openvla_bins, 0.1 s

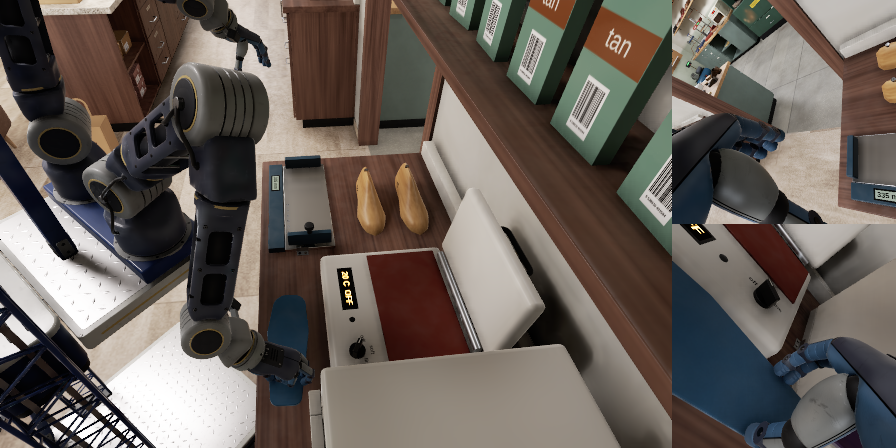R -93 283 749, 0 71 70, 100 3 -2, 49, tips 11 11 105, 20 71 105, 6 73 105, -9 36 47. L -206 -380 991, -1 71 71, -62 55 -56, 81, tips 13 10 103, 18 -89 104, 3 -89 105, -11 -90 102. Camera 1747, 1 -71 -71

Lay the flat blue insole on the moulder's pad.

141 118 130 128 127 128 106 128 128 128 128 128 128 128 128 128 128 128 128 128 128 128 128 128 128 255 128 128 128 128 128 128 128 128 128 128 128 128
